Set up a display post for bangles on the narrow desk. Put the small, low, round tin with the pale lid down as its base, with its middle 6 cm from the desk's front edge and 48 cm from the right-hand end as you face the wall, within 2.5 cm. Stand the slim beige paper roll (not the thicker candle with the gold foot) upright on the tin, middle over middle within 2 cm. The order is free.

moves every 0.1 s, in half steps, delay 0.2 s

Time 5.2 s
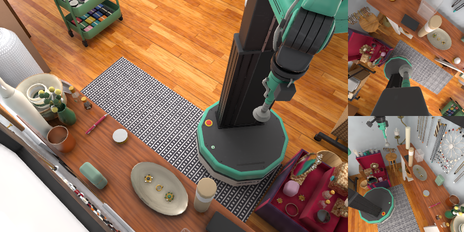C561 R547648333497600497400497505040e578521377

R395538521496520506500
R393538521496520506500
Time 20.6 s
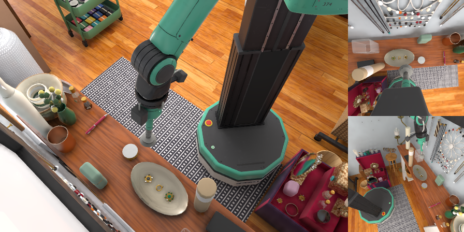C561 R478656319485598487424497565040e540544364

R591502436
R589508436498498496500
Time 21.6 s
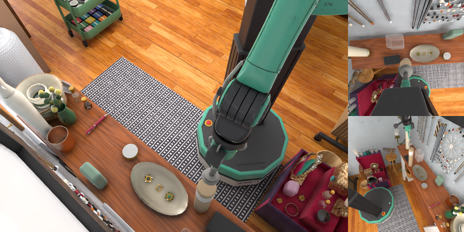C561 R515655295488598484423501564040e558538352

hold
R500522490
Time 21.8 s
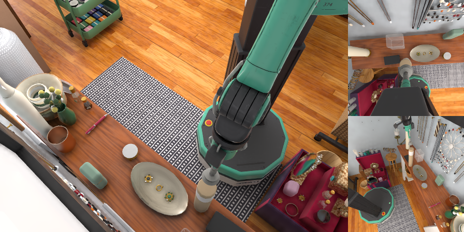C561 R515655294488598484423501564040e558538352

R497540486
R497552486
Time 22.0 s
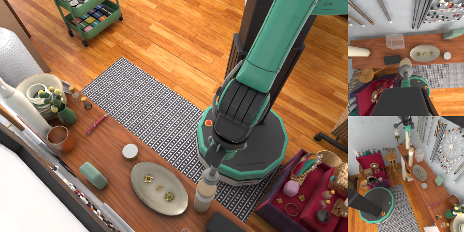C561 R515655295488598484423501564040e558538352

R495552484
R495548488
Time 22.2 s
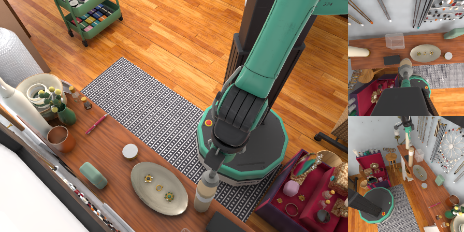C561 R515659294489598484423501564040e557542351

R495538488498500500460
R496528490
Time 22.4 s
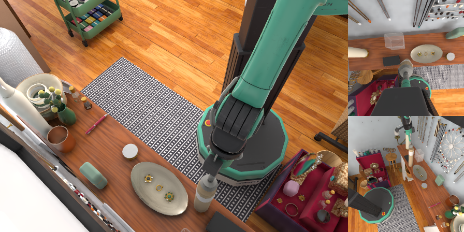C561 R514663293489598484423501564040e556546349

R498520492
R500514496
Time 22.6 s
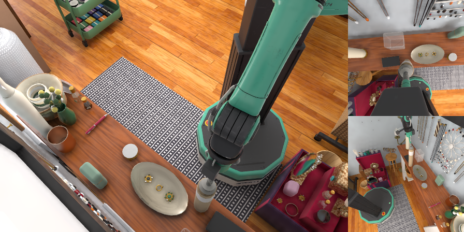C561 R514667292489598484423501564040e555549348

hold
R498508492
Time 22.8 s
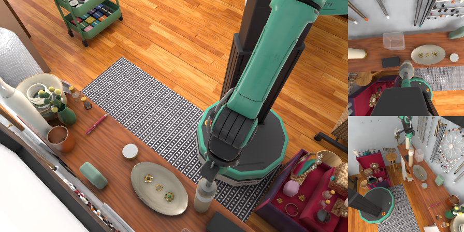C561 R514669291489598484423502564000e555551348

hold
hold
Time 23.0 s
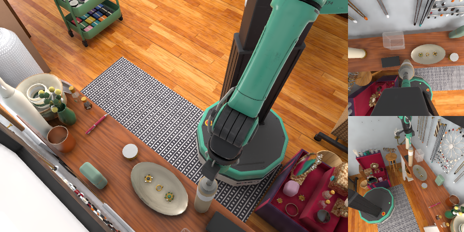C561 R514670292489598484424502564000e555552347

hold
R496506494498500500500
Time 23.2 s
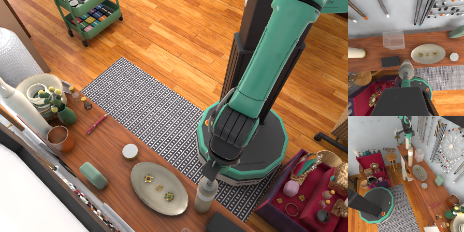C561 R514670292489598484424502564000e555553347

R496504494
hold
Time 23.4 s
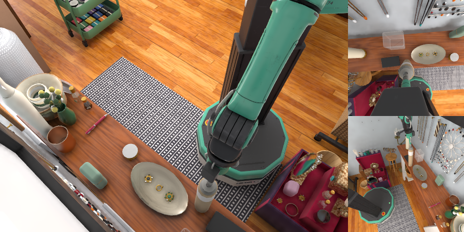C561 R514670292489598484424502564000e555553347

R496502492
R496490492
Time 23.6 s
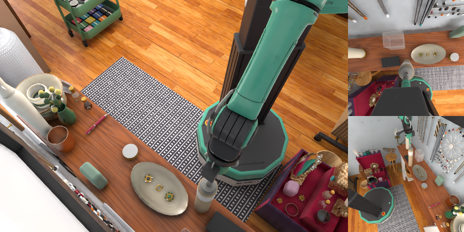C561 R514670292489598484424502564000e555553347

R496478492
R496466494
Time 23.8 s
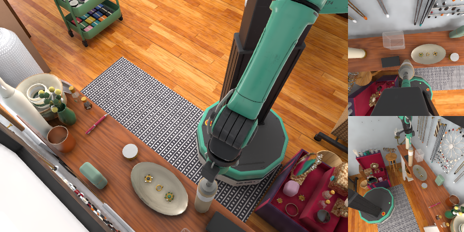C561 R514670292489598484424502564000e555553347

R498462496
R496462494498500502500
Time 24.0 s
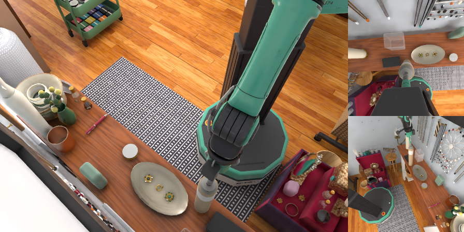C561 R514667292489598484424502564000e555551348

R496474494
R498490494
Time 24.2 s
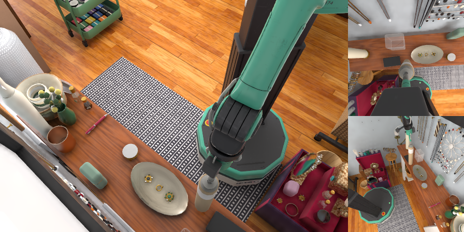C561 R514662292489598484424502564000e556547349

R496500492
R496504492
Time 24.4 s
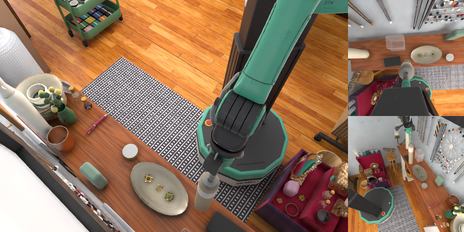C561 R514659292488598483424502564000e556545349

hold
R494504496
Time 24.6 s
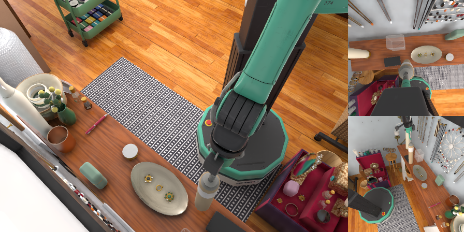C561 R514659292488598483424502564000e557545349

R482504505
R469504515500502500500
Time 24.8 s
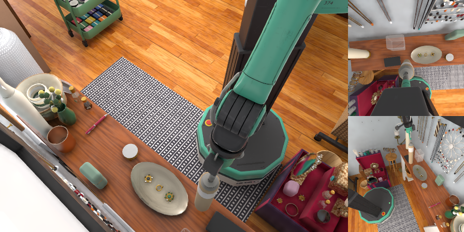C561 R514659292488598483424502564000e557545349

R449504530
R432504541500502500500
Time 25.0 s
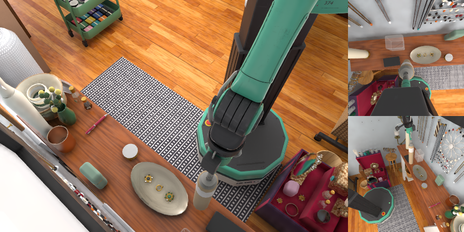C561 R513659292488598483424502564000e556544350

R418504552500502500500
R411504558502502500500
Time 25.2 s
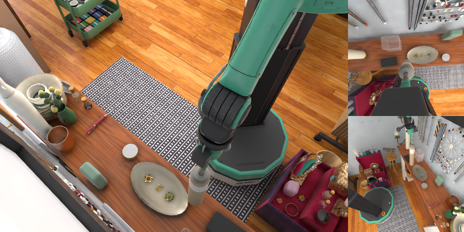C561 R507659297488598484424502565000e554544352

R405504561
R405504563500504500500
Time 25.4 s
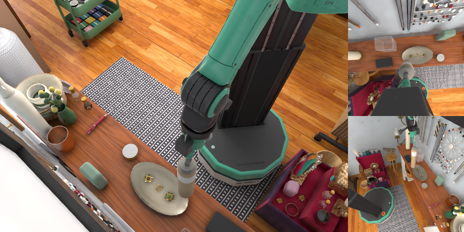C561 R500659302489598484425502566000e549545355

R407504562
R405502563500502502500
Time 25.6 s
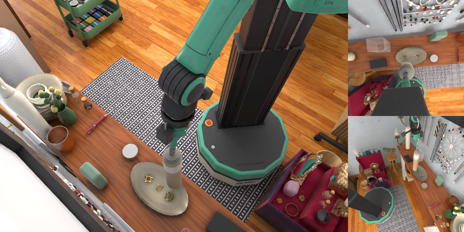C561 R488659311489598485425501566000e544547358

R405504561502502502500
R407506560
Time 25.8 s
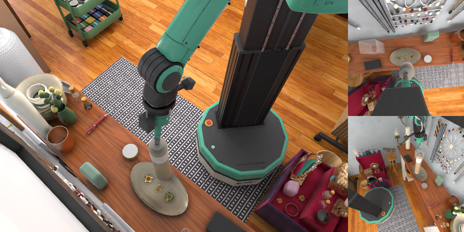C561 R479659318489598485426502567000e539549362

R412506554
R420506550
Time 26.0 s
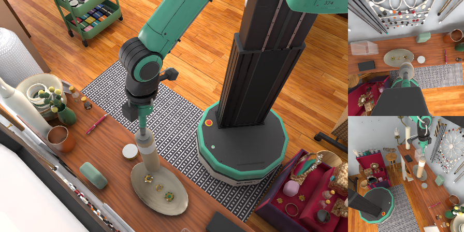C561 R469659325489598487427501568000e535552366

R434510539
R445512531
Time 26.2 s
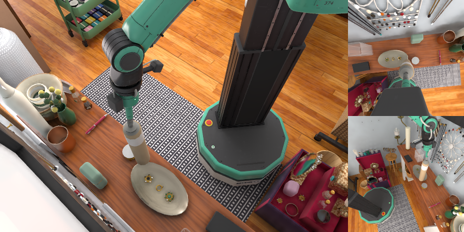C561 R461659331489598487427501568000e531556370

R457512520
R469512512
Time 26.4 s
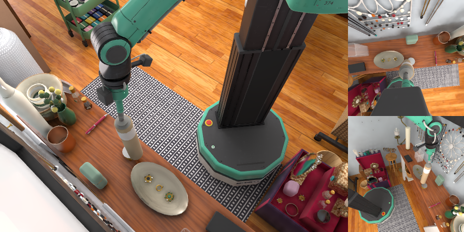C561 R455660336489598487427501568000e528561373

R480508503
R488506497
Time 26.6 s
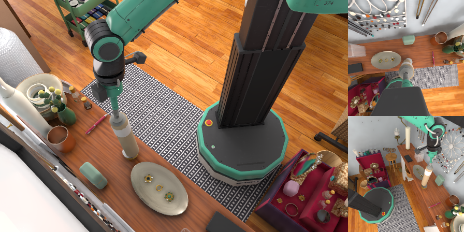C561 R452661339489598487427501568000e526565374

hold
hold
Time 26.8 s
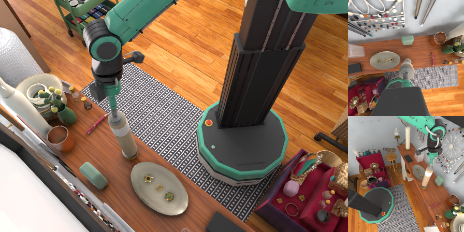C561 R451661339488598487427500568000e525567375

R490514494
R488522495
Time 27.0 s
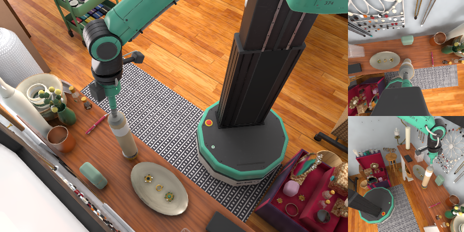C561 R451661339488598487427500568000e525567375

R488526495
R486522495
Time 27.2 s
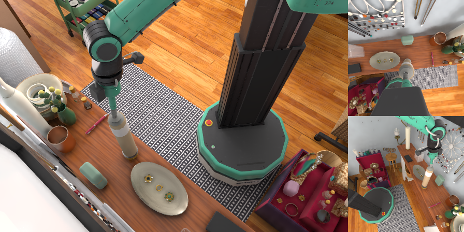C561 R451662339488598487427500568000e525568375

R488518495
R488518495500500498530
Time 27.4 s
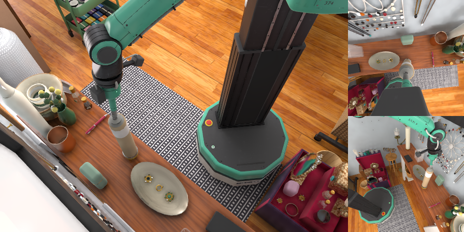C561 R450664339488598487427500568000e525570375

hold
hold
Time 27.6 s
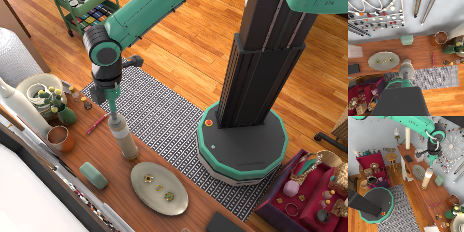C561 R450665339488598487427501568000e525572375

hold
hold
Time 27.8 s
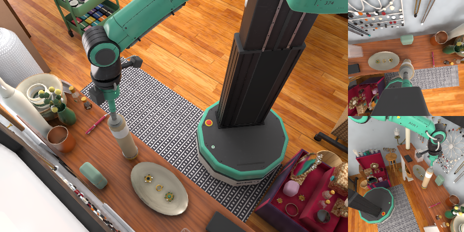C561 R449666339489599487427501568040e525575375

R500502500
hold
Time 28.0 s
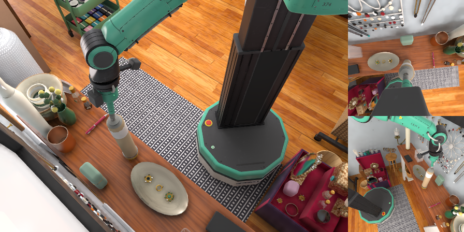C561 R448667339489599487427501568040e525574375

hold
hold
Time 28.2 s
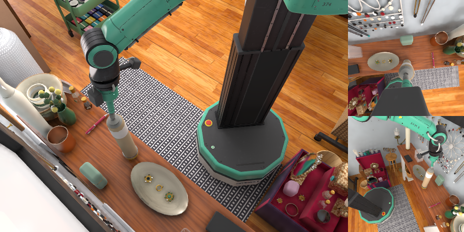C561 R449666339489599487427501568040e525573376

R498494496
R502482498
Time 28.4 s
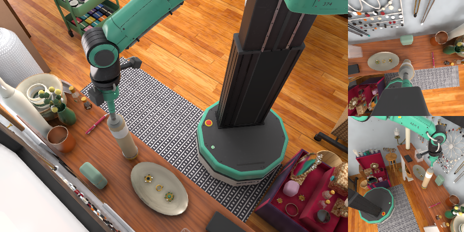C561 R449666339489599487427501568040e525573376

R504466502
R510454506
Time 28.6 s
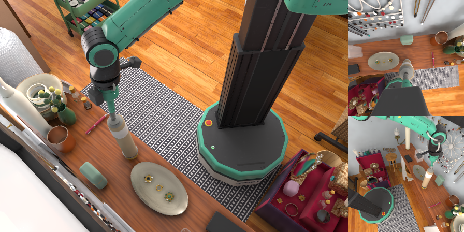C561 R449665339489599487427501568040e525572376

R527448513
R549452520
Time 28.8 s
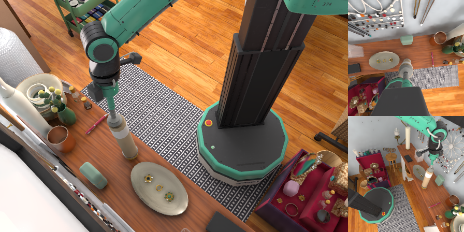C561 R450661340489599487427501568040e525568376

R563460523
R565470523
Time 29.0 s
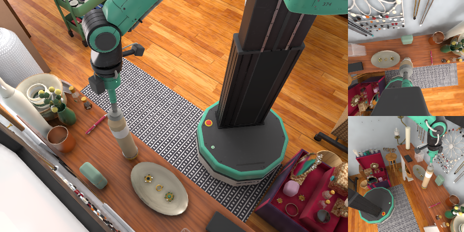C561 R453656342489598486427501568040e526559377

R553482518
R537490512
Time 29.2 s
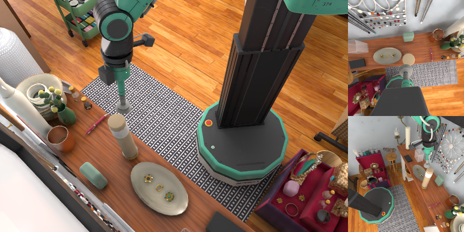C561 R460652345489598486427501568040e530547378

R518496505502500498500
hold
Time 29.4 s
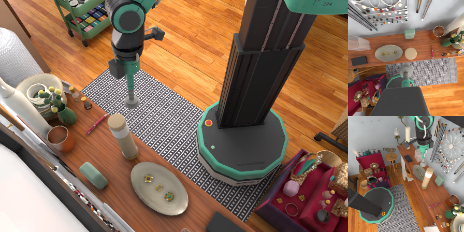C561 R465650347489598486427501568040e533540379

R502502496
hold
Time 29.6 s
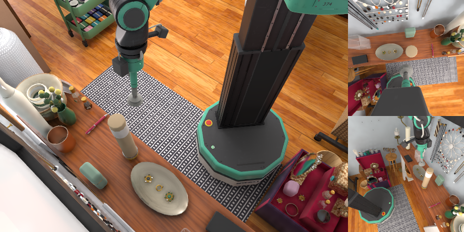C561 R466649348489599487427501568040e534538380

hold
hold
